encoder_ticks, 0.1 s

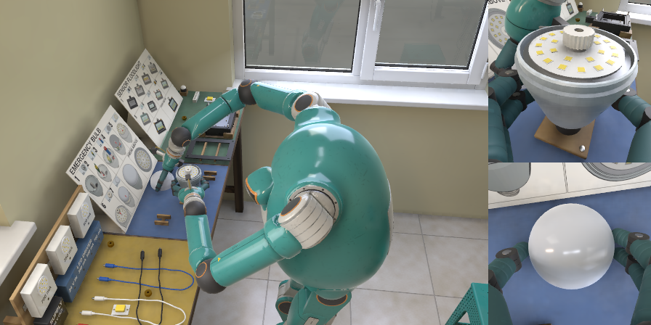R joints 65 60 -73 87 -121 55 -35, 578 -306 21, 41 -3 -91, -7 -100 0, 88, tips 0 -52 146, 12 51 146, -12 56 146. L joints 53 15 -65 82 -140 12 -83, 450 -231 84, 33 -91 -27, -94 -35 0, 70, tips 0 47 145, 12 -41 146, -12 -38 146. Torso joints 483. Base. Camera 24 1084 1244, 13 -77 -62, -99 -15 -2
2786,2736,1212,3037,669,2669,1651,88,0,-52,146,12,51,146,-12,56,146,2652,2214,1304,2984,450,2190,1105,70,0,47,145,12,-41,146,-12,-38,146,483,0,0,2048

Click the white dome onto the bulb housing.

2784,2737,1213,3037,672,2663,1650,87,0,-59,146,12,50,146,-12,50,147,2652,2215,1305,2985,450,2192,1105,55,0,30,144,12,-24,144,-12,-26,145,483,0,0,2048
